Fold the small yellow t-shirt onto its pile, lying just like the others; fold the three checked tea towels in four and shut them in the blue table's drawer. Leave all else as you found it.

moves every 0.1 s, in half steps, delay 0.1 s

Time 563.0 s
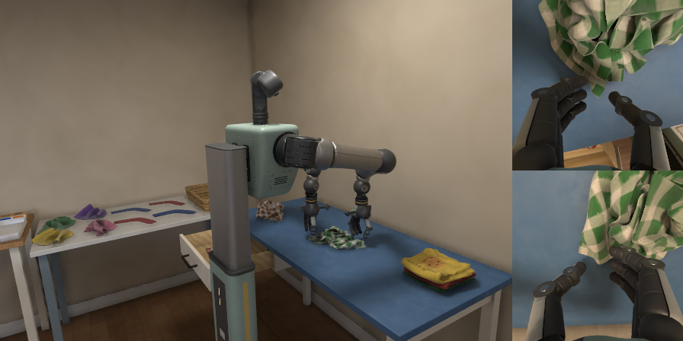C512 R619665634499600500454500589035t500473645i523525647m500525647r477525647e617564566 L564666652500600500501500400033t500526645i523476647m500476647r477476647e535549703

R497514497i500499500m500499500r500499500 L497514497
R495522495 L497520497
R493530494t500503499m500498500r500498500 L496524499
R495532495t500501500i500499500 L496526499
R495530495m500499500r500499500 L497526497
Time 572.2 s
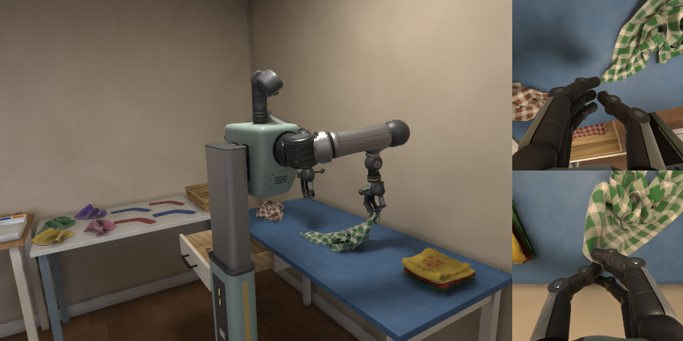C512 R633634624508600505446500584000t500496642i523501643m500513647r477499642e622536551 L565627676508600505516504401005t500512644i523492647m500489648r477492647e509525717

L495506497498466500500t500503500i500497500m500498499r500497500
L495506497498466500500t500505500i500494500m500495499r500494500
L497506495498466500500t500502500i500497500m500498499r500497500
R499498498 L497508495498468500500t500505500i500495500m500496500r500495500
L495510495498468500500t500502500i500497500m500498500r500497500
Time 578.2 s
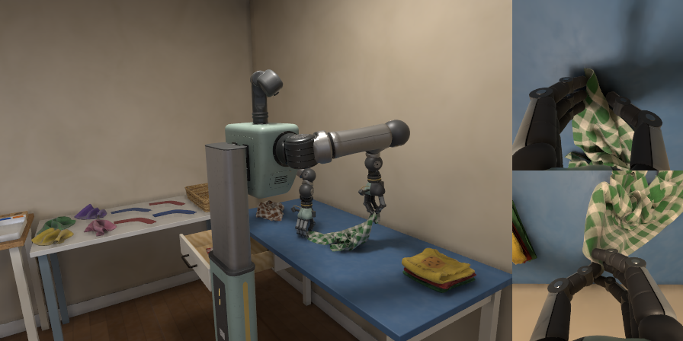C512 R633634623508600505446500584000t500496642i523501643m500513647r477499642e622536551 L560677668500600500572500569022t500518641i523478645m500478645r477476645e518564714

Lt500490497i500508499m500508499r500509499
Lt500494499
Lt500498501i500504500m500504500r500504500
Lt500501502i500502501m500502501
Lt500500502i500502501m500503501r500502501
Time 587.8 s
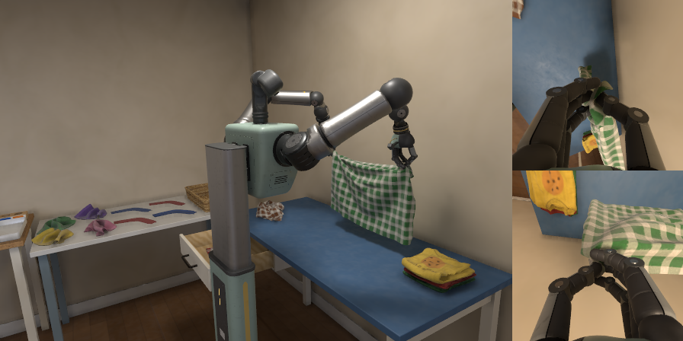C512 R656575602524596514438504578000t500498641i523499642m500513647r477498642e609502524 L598575699524596514594474523001t500505641i523495644m500487647r477496643e508497704

R500500500503522503500 L500500502496480499500
R500500500505524503500 L500500502495478497500
R500500500505524503500e498494510 L500500502495478497500
R498498500505524503500e493486513 L498500501494478499500
R498496500505526503500 L498498501494478499500
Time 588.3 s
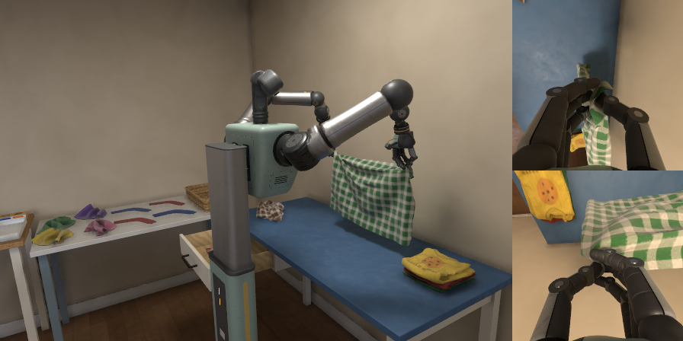C512 R657576602523596513456498590000t500498641i523498642m500513647r477498642e609501525 L599576699523596514587473541001t500505641i523495644m500487647r477496643e509498704

R500498500505526505500 L498498501495478497500
R502500500505526505500 L500500502495478497500
R502500500505526503500r500498499 L499500504494478499500i500507497
R500502500505524503500 L500500502494478499500
R499500498505524503500 L500500502495478497500e508494494
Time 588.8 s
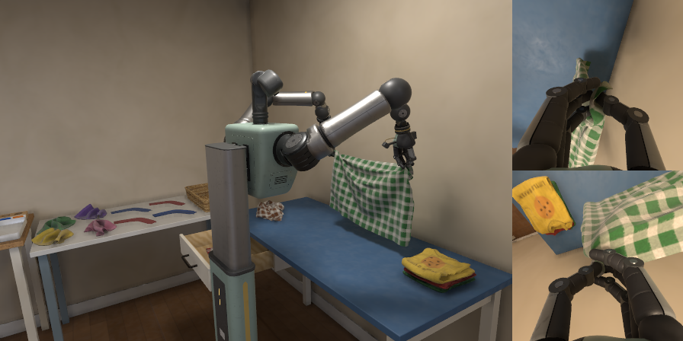C512 R657576602522597512481492598000t500498641i523498642m500513648r477497642e610502526 L599576700522597513575475561000t500505641i523495644m500487647r477496643e510500704

R499498498505526503500 L498500501495478497500e505486489
R500498500505524503500i500499500 L498498501495478497500
R500500500505522503500 L498498501494480499500
R500500500505520503500e502500509 L500500502494482499500
R500500500503514503500t500515492 L500500502496486499500
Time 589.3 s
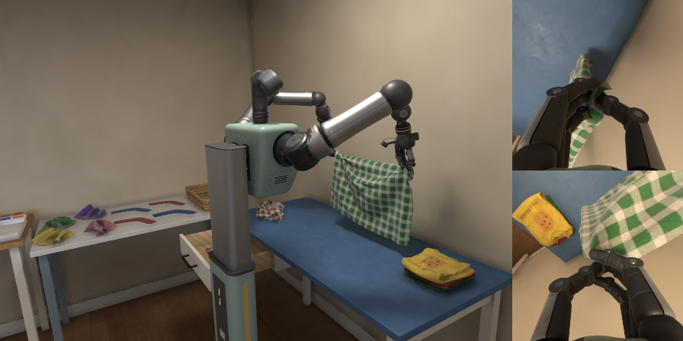C512 R658576602521597512501487599000t500498641i523497642m500514648r477496641e610503526 L599576701521597512563477575000t500505641i523495644m500487647r477496643e511499704

R498498500501508502500e496494509 L498498501498492500500
Rm500481493 Lm500516494
Rt500515491i500499500r500499500
L496498499
Ri500499500m500479493
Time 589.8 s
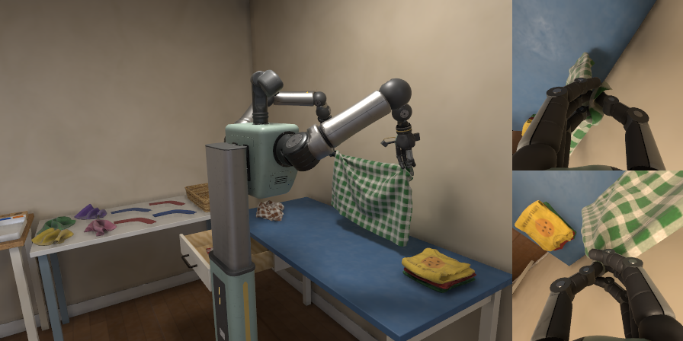C512 R658576602520597512506486599000t500499642i523497642m500514648r477496642e610502527 L600576701521597512559478578000t500505641i523495644m500487647r477496643e511499703

Rt500515491r500499500
Rm500479492
Ri500499500r500498500
Rt500515491
Ri500499499m500478491
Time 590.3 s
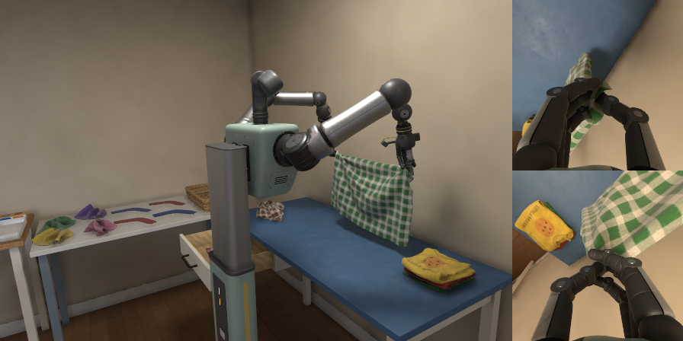C512 R658577602520597512506486599000t500500641i523495642m500515649r477495642e610502527 L600576701521597512559478578000t500505641i523495644m500487647r477496643e511499704

Ri500499499
L498500501
hold
hold
hold
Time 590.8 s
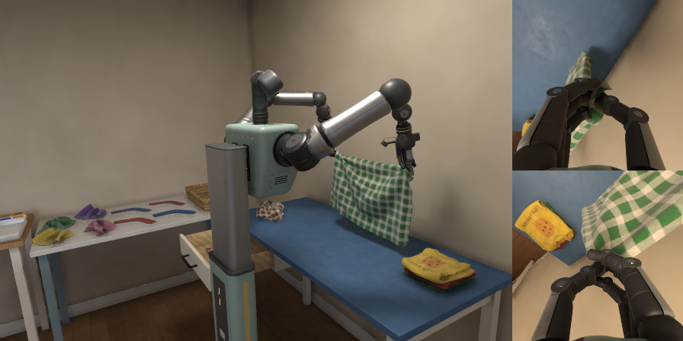C512 R658577602520597512506486599000t500500642i523495641m500515649r477494642e610502527 L600577701521597512559478578000t500505641i523495644m500487647r477496643e511499704

hold
hold
hold
hold
hold
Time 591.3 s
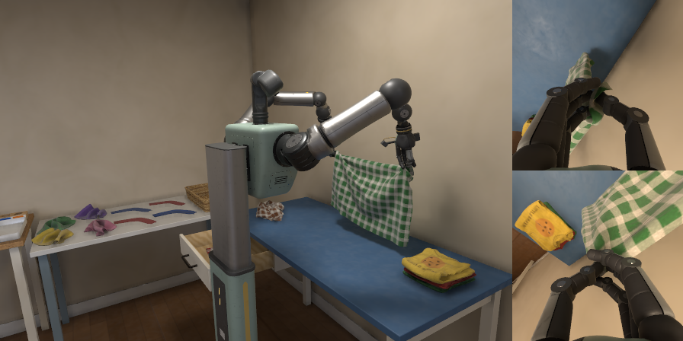C512 R658577602520597512506486599000t500500642i523495641m500515649r477494642e610502527 L600577701521597512559478578000t500505641i523495644m500487647r477496643e511499704

hold
hold
hold
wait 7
R498498500501500496500 L496498499502502499500
R498498500501498494500 L496498499505504497500
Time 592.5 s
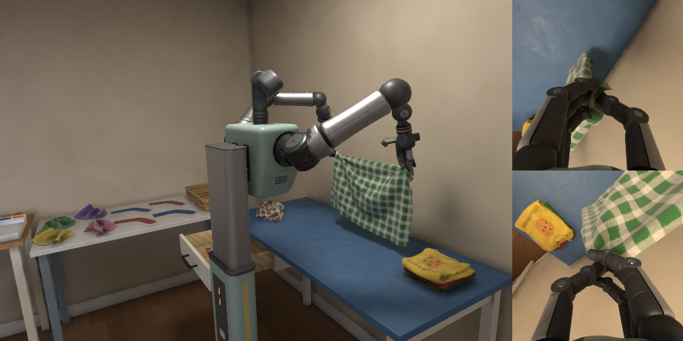C512 R658577602521597513506486599000t500500642i523495641m500515649r477494642e610502527 L600577701521597513559477577000t500505641i523495644m500487647r477496643e511499704

R497498497500494490500 L497498497510508494500
R496498499500490484500 L499498498514512491500
R496498499501488480500 L497498497519514490500
R496498499503488478500 L496498499521516490500
R498498500503488478500 L498498500523518491500
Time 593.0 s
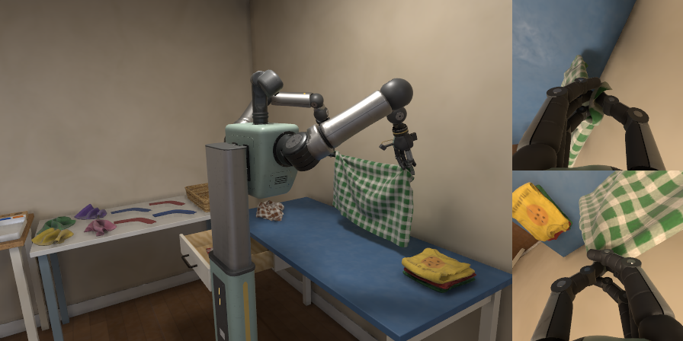C512 R658577602536592517494484599000t500500642i523495641m500515649r477494642e609502521 L600576702531592524566461564000t500505641i523495644m500487647r477496643e508498704

R498500500501486478500 L498500500523518489500e490492500
R498500500502486476500 L498500500521518489500
R496500499502486476500 L496498499521518489500
R497500497501488478500 L496500499521518489500
R499500498501488478500 L496500501521518489500
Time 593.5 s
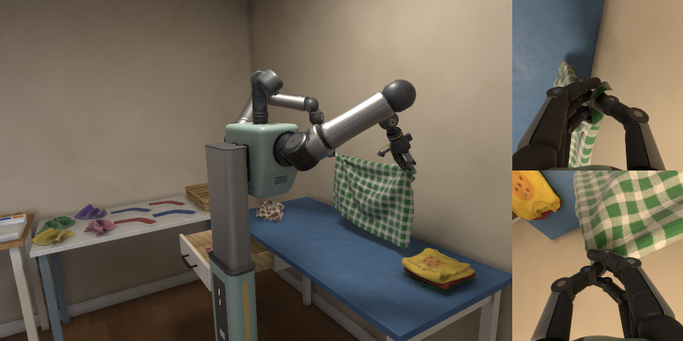C512 R659577602551583523480486597000t500500641i523495641m500515649r477494642e608504515 L600577702544583535570444545000t500505641i523495644m500487647r477496643e504497705

R498500500502486476500e496504481 L498500501521516489500
R498500500504486476500 L498500500523516489500
R499498498503486478500 L498500500523518489500
R499500498501486478500e507528479 L498500500521518489500
R498500500501486478500e511538478 L496500501521518489500e490518516
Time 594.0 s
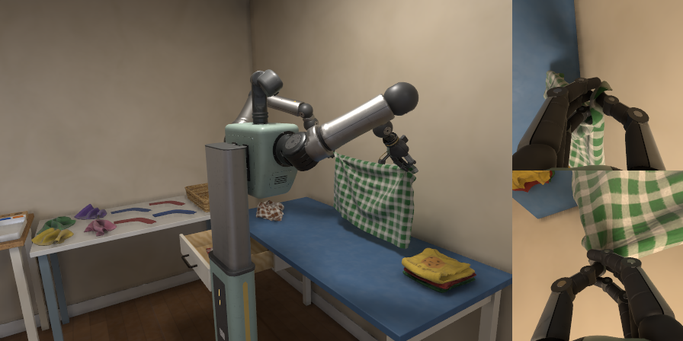C512 R659577602564570532465490593000t500500641i523495641m500515649r477494642e608507508 L601577702558570543569430520000t500505641i523495644m500487647r477496643e501498707

R498500500501488478500 L496500499521518490500e491528522
R498500500502488476500 L498500501523518491500
R498500500502486476500 L498500501523518489500
R496500499503488480500 L496500501519516488500
R497500497502490482500e502538474 L496500499516514492500e484532523
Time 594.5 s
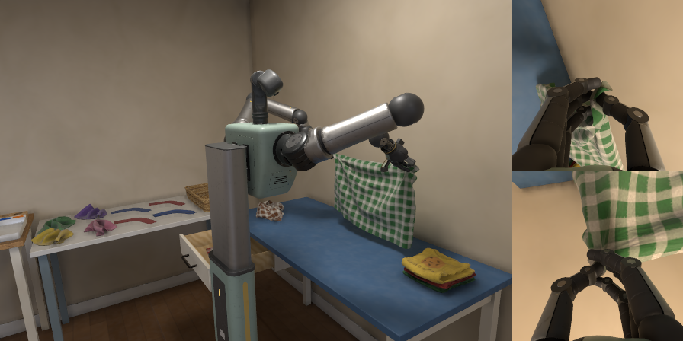C512 R660577603573555540453497588000t500500641i523495641m500515649r477494642e608515501 L601577703571555544563423495000t500505641i523496644m500487647r477496643e497503712

R498500500501492486500 L498500500512510494500t500485492e489534522
R498500500502494492500e504530484 L498500501507506496500e494530517
hold
R498500500
hold
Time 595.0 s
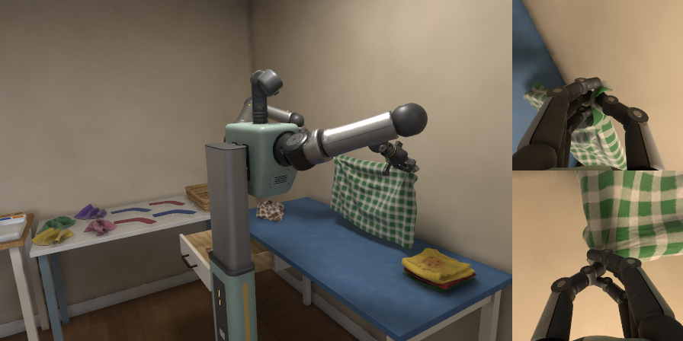C512 R660577603574550544449500586000t500500641i523495641m500515649r477494642e609521497 L601577703575550544560421487000t500505642i523496644m500486647r477496643e495509716

Li500507497
hold
hold
hold
Lr500505498
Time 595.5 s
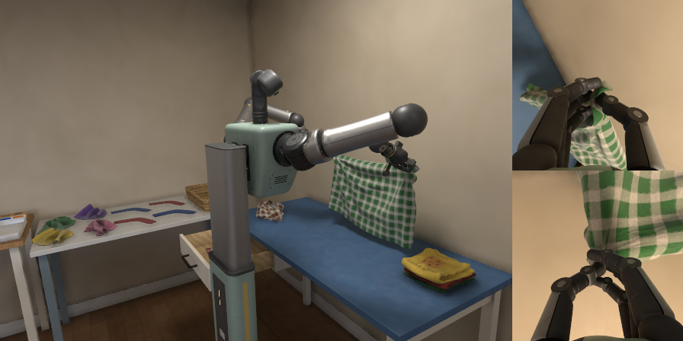C512 R660577603574550544449500586000t500500641i523495641m500515649r477494642e609521497 L601577703575550544560421487000t500505642i523496644m500486647r477496643e495509716

hold
hold
hold
hold
hold
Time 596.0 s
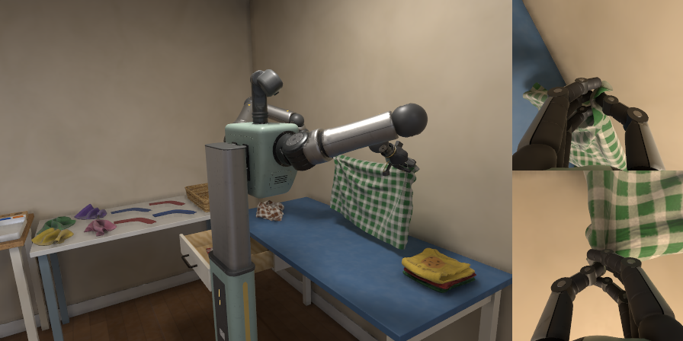C512 R660577603574550544449500586000t500500641i523495641m500515649r477494642e609521497 L601577703575550544560421487000t500505642i523496644m500486647r477497643e495509716

hold
hold
hold
hold
hold
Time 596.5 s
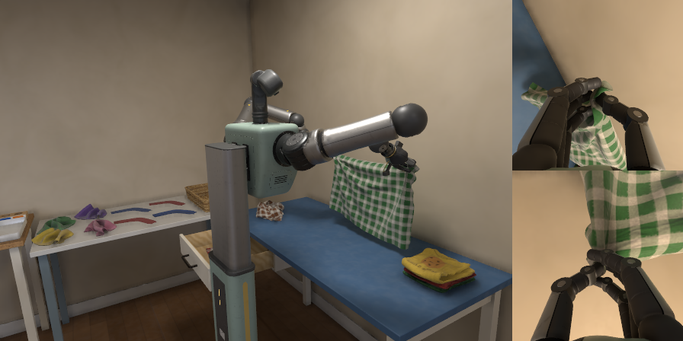C512 R660577603574550544449500586000t500500641i523495641m500515649r477494642e609521497 L601577703575550544560421487000t500505642i523496644m500486647r477497643e495509716

hold
hold
hold
hold
hold
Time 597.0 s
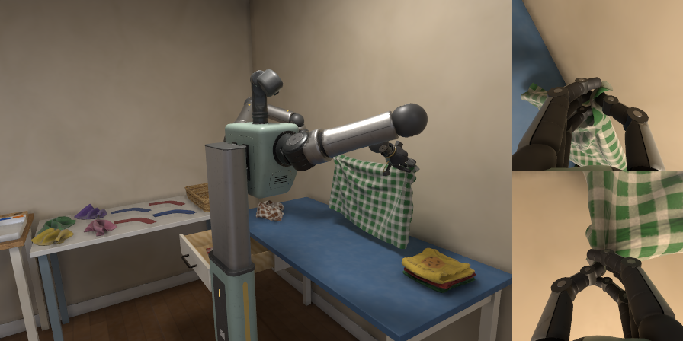C512 R660577603574550544449500586000t500500641i523495641m500515649r477494642e609521497 L601577703575550544560421487000t500505642i523496644m500486647r477497643e495509716

hold
hold
hold
hold
hold
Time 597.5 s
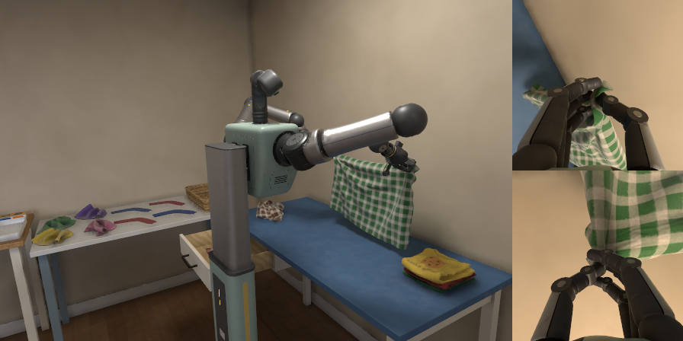C512 R660577603574550544449500586000t500500641i523495641m500515649r477494642e609521497 L601577703575550544560421487000t500505642i523496644m500486647r477497643e495509716

hold
hold
hold
hold
hold
hold
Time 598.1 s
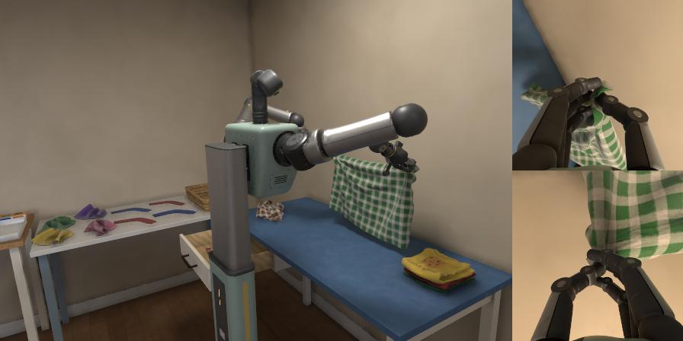C512 R660577603574550544449500586000t500500641i523495641m500515649r477494642e609521497 L601577703575550544560421487000t500505642i523496644m500486647r477497643e495509716

hold
hold
hold
hold
hold
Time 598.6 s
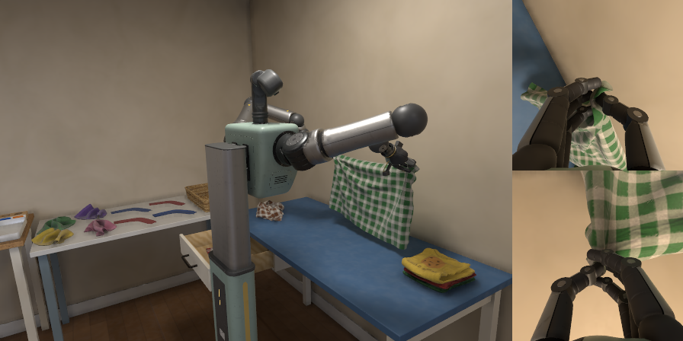C512 R660577603574550544449500586000t500500641i523495641m500515649r477494642e609521497 L601577703575550544560421487000t500505642i523496644m500486647r477497643e495509716

hold
hold
hold
hold
hold
hold
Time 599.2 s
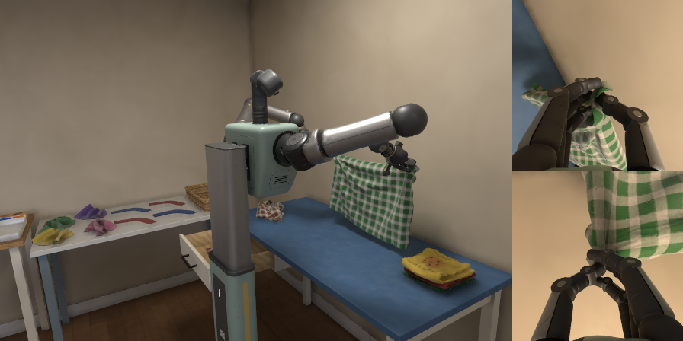C512 R660577603574550544449500586000t500500641i523495641m500515649r477494642e609521497 L601577703575550544560421487000t500505642i523496644m500486647r477497643e495509716

hold
hold
hold
R495504497498500500500 L496504499500500502500
R491512496498500501500 L492512498499500504500
R487524493497500505500 L485524494497500505500
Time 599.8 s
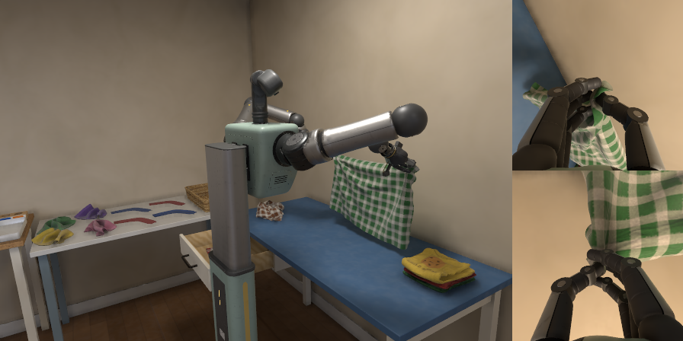C512 R659578602574551544449500586000t500500641i523495641m500515649r477494642e609521497 L600578703574551544562422487000t500505642i523496644m500486647r477497643e495509716

R482532490494500509500 L477534493494500509500
R473536483493500513500 L472538489493500511500
R465538482492500515500 L467538484493500513500
R460536478491500514500 L460536478490500516500
R456532475490500516500 L455532475490500516500
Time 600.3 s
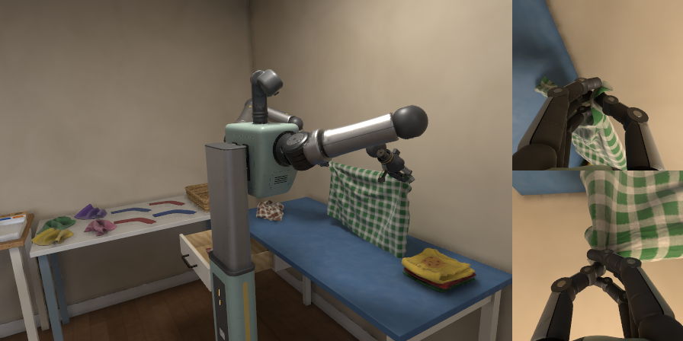C512 R651590597567563539449500586000t500500641i523495641m500515649r477494642e609522497 L592590698567563539571430493000t500505642i523496644m500486647r477497643e495511717

R453528473490500518500 L453528473490500516500
R453526473490502518500e498490501 L451526472490500518500e501492496
R453528473490502516500e497488503 L451528472490500518500e501492494
R455530473490500516500e499492504 L455530475490500518500e503496497
R455532475490500518500 L456532475490500518500
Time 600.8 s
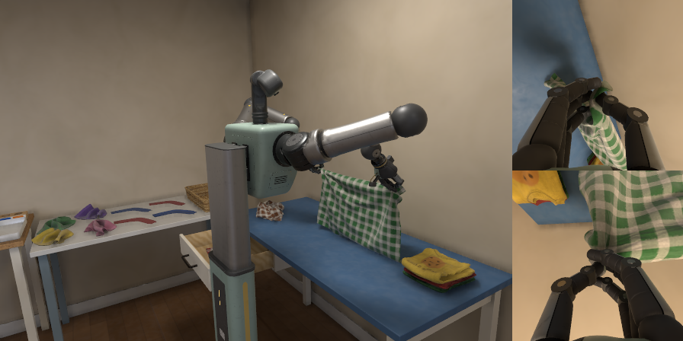C512 R640598591557575534449500586000t500500641i523495641m500515649r477494642e608521497 L581597692557575533580440499000t500504642i523496644m500486647r477497643e495510716

R456532475490500518500 L456534475490500518500
R456534475490500518500 L456536475490500518500
R458534476490500518500 L458534476490500518500
R462532479490500516500 L462530479490500516500
R467528482491500514500 L468528480492500515500
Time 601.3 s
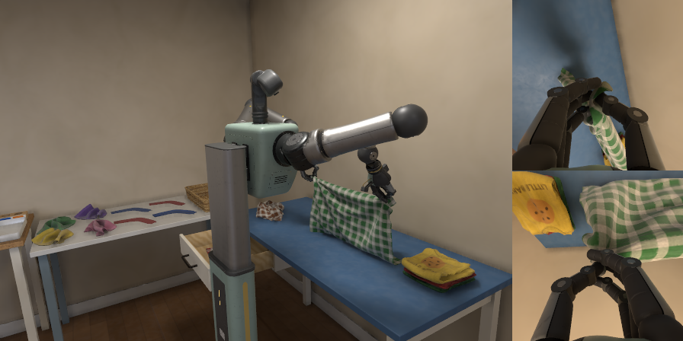C512 R628608584543587525449500586000t500500641i523495641m500515649r477494642e609522497 L569608685543587525589455504000t500504641i523496644m500486647r477497643e496511717

R476518488493500511500 L477520486494500509500
R485510492496500507500 L485512492497500505500
R493504496
L497500497500500502500
hold
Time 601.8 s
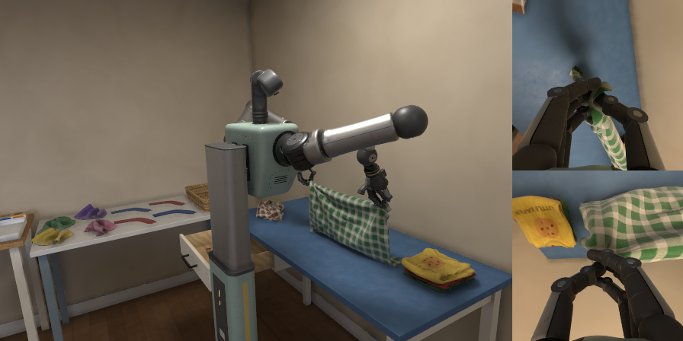C512 R626610582539589523449500586000t500500641i523495641m500515649r477494642e609522498 L566610683539589523591459505000t500504641i523496644m500486647r477497643e497512717

L498498500
hold
hold
hold
hold
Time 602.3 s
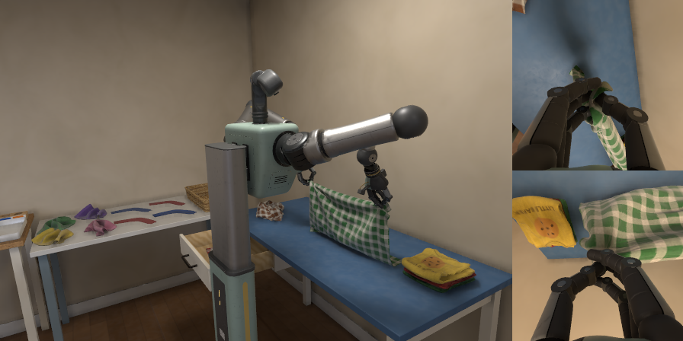C512 R626610582539589523449500586000t500500641i523495641m500515649r477494642e609522498 L566610683539589523591459505000t500504641i523496644m500486647r477497643e497512717

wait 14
R493502496500500502500 L493502496500500502500
R487504493497500503500 L487506493497500503500e500498498
R478510489494500509500e501494506 L478510489494500507500e498498500
R471516485493500513500e503494507 L471516485493500513500
R464520479491500514500 L462520479490500516500
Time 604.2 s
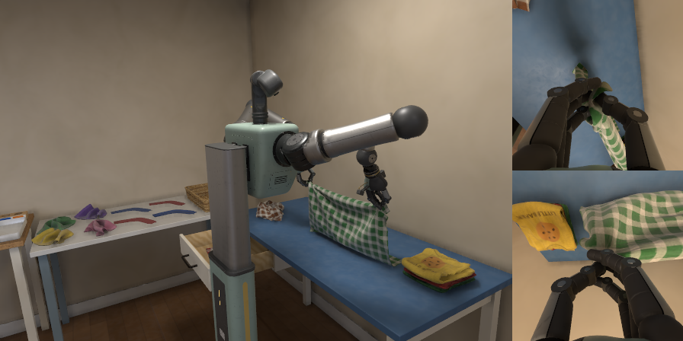C512 R623612581534592520449500586000t500500641i523495641m500515649r477494642e609522498 L563612682535591521593463506000t500504641i523496644m500486647r477497643e497512717

R458524476490500516500 L458524476490500518500
R456526475490500518500 L456526475490500518500
R456526475489500520500 L456526475490500518500
R456526475490500518500 L458526476490500518500
R456526475490500516500 L458526476490500518500
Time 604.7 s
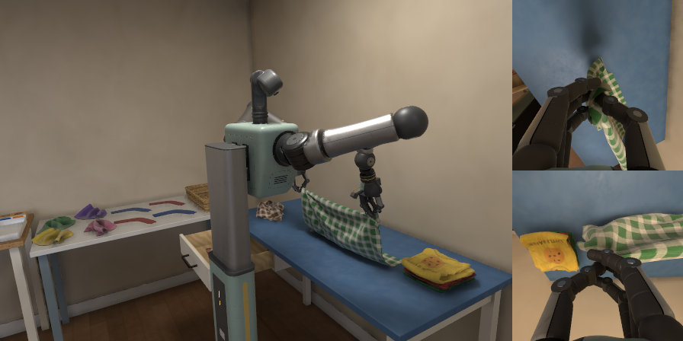C512 R612620574519597512449500586000t500500641i523495641m500515649r477494642e611524499 L552619675519597512597479509000t500504641i523496644m500486647r477497643e499515717

R456526475490500516500e506504512 L456526475490500516500
R456526475490500518500e506502512 L456526475490500516500e501536513
R458524476490500516500 L456526475490500516500
R458524476490500516500 L456526475490500516500
R460524478492500515500 L460524478491502514500
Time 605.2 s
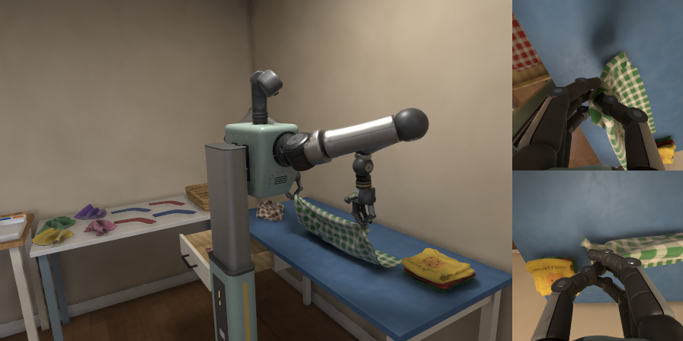C512 R601627568505600502449500586000t500500641i523495641m500515649r477494642e612525501 L541627668504600503599496510000t500504641i523496644m500486647r477497643e500522719

R466522480493500513500 L466520480491500512500
R475514486494500509500 L477514484494500509500
R484506490497500505500 L486508491497500505500
R493502496
L496500499
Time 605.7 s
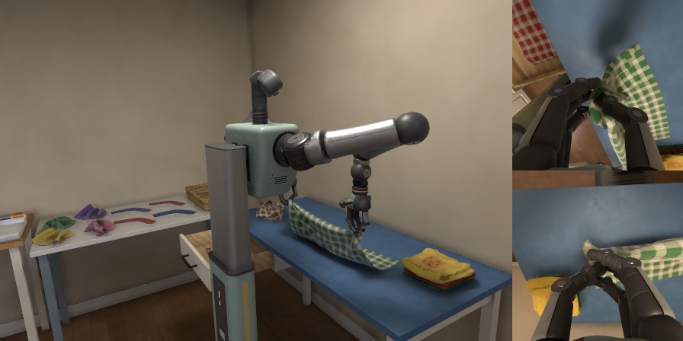C512 R594631564496600497449500586000t500500641i523495641m500515649r477494642e613528501 L535631664496600497599505510000t500504641i523496644m500486647r477497643e501525720

hold
hold
hold
hold
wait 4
R497502497 L495506497
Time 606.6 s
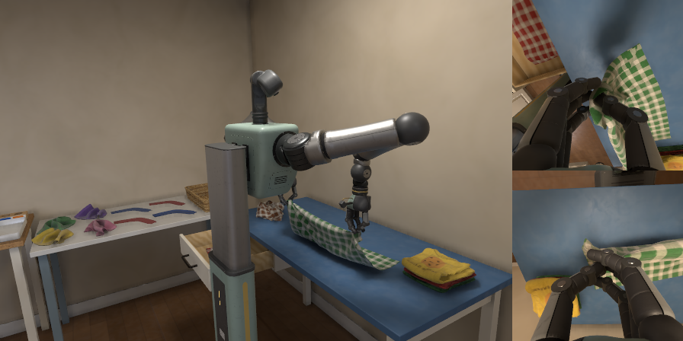C512 R594631564496600498449500586000t500500641i523495641m500515649r477494642e613528502 L535631665496600497599505510000t500504641i523496644m500486647r477497643e501525720

R495506495 L493518494500498500500
R492510492 L490536491500496502500
R490516489 L489554487500494502500e521556505
R491522488e502530492 L486568482500494502500e526570504
R489524487e502532490 L484574482500494502500e525566498
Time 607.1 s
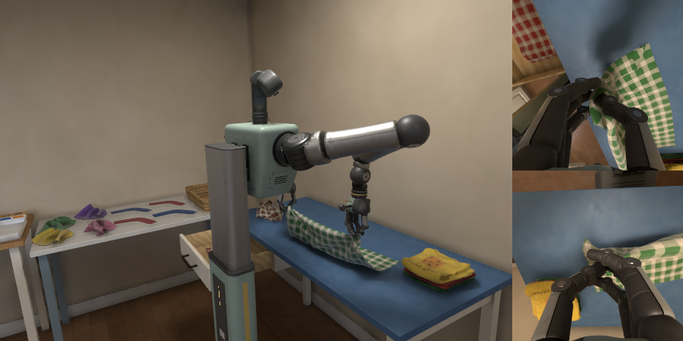C512 R593635562496600497449500586000t500500641i523495641m500515649r477494642e613531500 L532643662494600496599506513000t500504641i523496644m500486647r477498643e506536721

R489522487 L484570482500494502500e516574500
R490518489 L485558484500494502500m500517493e506570501
R492512492 L488542489500494502500
R495506495 L493526494
R497502497 L495510497
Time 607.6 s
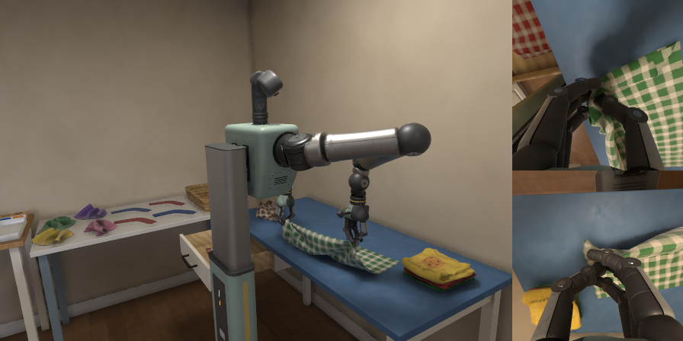C512 R591640559496600498449500586000t500500641i523495641m500515649r477494642e613536498 L530658658492600496598509518000t500504641i523496644m500486647r477498643e509550720

hold
Rm500477491
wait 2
L498498501t500487493i500506498m500516494r500503499
L497498503t500495497i500501500m500511496r500498501
Lt500507502i500492502m500502499r500490503
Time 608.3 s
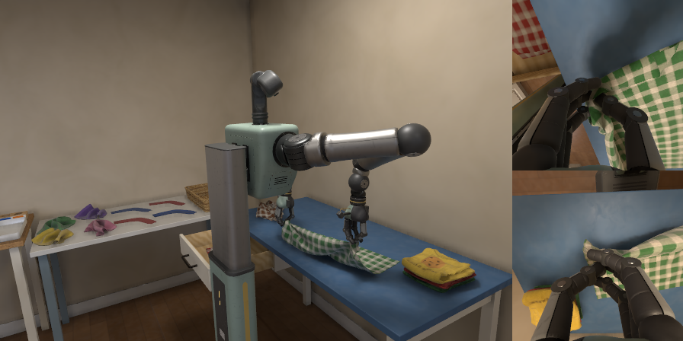C512 R591640559496600498449500586000t500500641i523495641m500515649r477494642e613536498 L529657658492600496598508518000t500504641i523496644m500486647r477498643e509550720

L495498503t500509503r500491503
L495496503t500513504i500489502m500499499r500488503
L495496503i500495501m500500499r500495501
Lt500508502i500495501m500496500r500495501
L497498503t500502500i500499500m500498500r500499500
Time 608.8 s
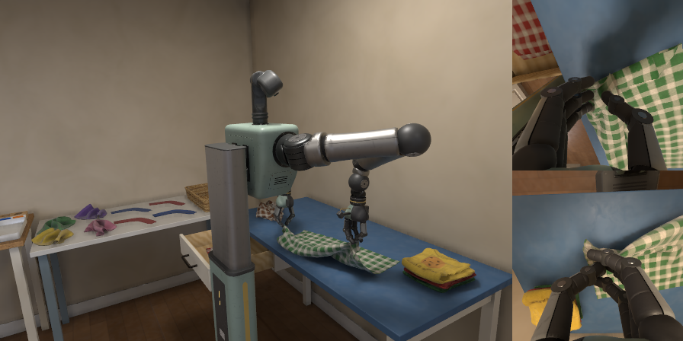C512 R591640559496600498449500586000t500500641i523495641m500515649r477494642e613536498 L529657659492600496598508518013t500517645i523486647m500486646r477486646e507550721

L497496503t500504500i500496500m500495500r500496500
L495496503t500501500i500499500m500499500r500499500
Lt500504500i500496500m500496500r500495500
L495498503t500506500i500493500m500493500r500493500
Lt500510500i500490500m500490500r500490500
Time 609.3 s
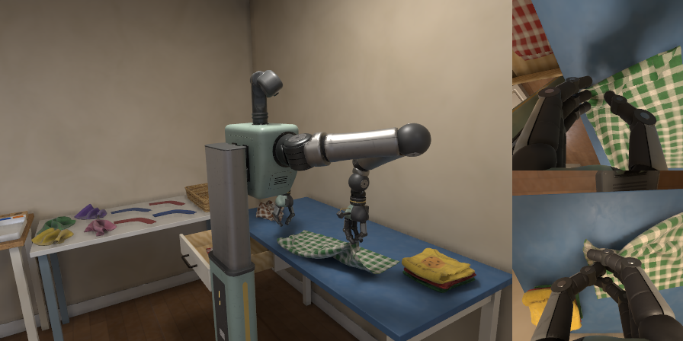C512 R591640559496600498449500586000t500500641i523495641m500515649r477494642e613536498 L528656660492600496598508518025t500522645i523480647m500479646r477479647e506549721

Lt500509500i500491500m500491500r500491500
hold
hold
L499488506500504498500
L499472512500508498500
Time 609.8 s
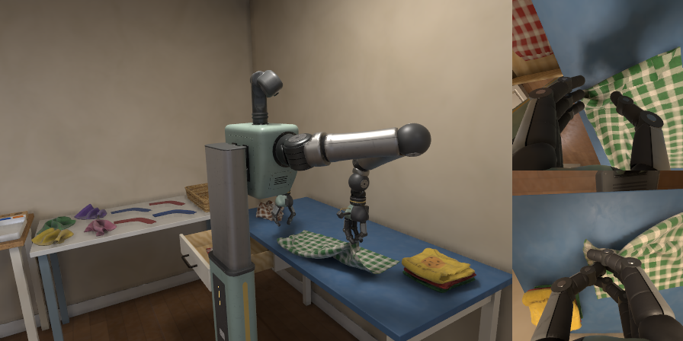C512 R591640559496600498449500586000t500500641i523495641m500515649r477494642e613536498 L528656661493600496598508517039t500529645i523472647m500472646r477472647e505549722

L501452523501514496500
L503436530501522496500
L515434530501530496500
L531440526501536494500e483450502
L545448517501536496500
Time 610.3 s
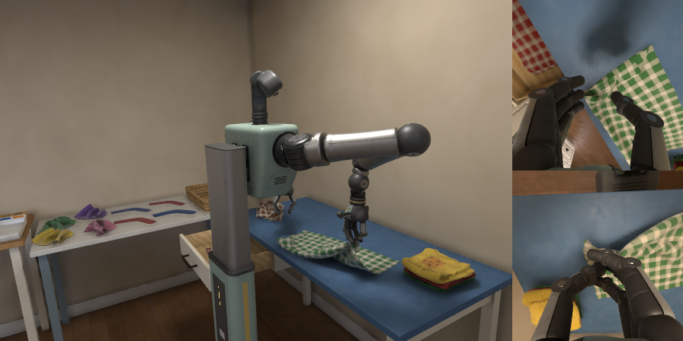C512 R591640559496600498449500586000t500500641i523495641m500515649r477494642e613536498 L532640668496600498600504494040t500529645i523472647m500472646r477472647e497537723

L558454507501538496500
L568464498501538496500
L578468492501538496500
L579476486501534496500
L576484481501530496500
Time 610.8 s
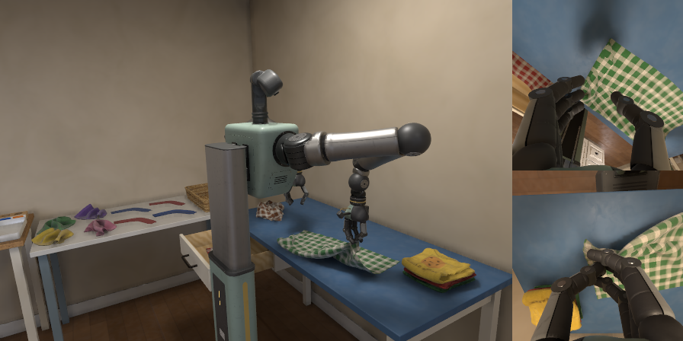C512 R591640559496600497449500586000t500500641i523495641m500515649r477494642e613535499 L552631667499600499592501461040t500529645i523472647m500472646r477472647e508530719

L556494482500520498500
L534498487500512498500e533492481
L514498495
L502498499
hold
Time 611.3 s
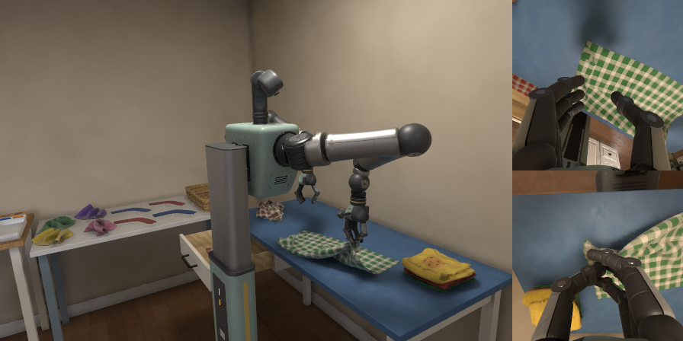C512 R591640559496600498449500586000t500500641i523495641m500515649r477494642e613535498 L561630665500600500587500451040t500529645i523472647m500472646r477472647e516528715

hold
hold
hold
R498500501 B500499500
R495498505 B500498500
R494498507 B499496500
